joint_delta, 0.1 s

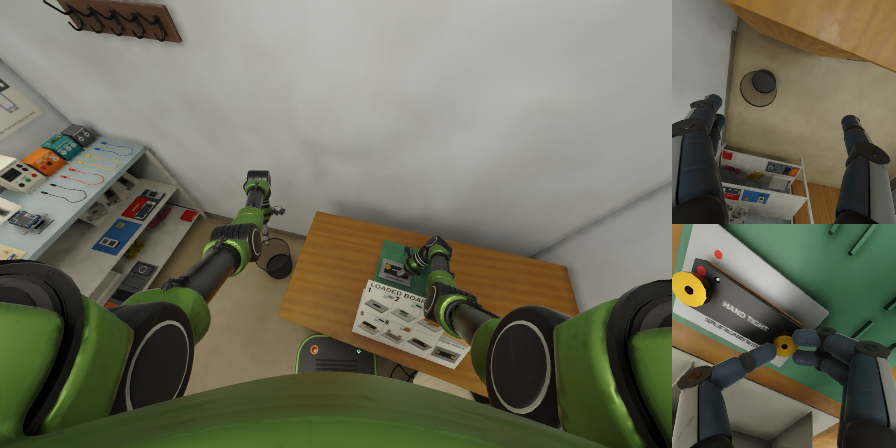R joints 22 18 42 27 -91 38, 458 -318 44, 0 0 -100, 38 -92 0, 15, tips 0 -16 128, 12 17 131, -12 15 130. L joints 8 39 37 -6 -116 -9, 595 305 205, 0 0 -100, -100 0 0, 126, tips 0 75 145, 12 -74 147, -12 -74 147. Torso joints 822. Base. Camera 103 1 1062, 52 2 -86, 3 -100 0

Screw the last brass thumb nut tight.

R528422610633634750497t500501500i500497498m500498499 L500502497500501500500 B500500500
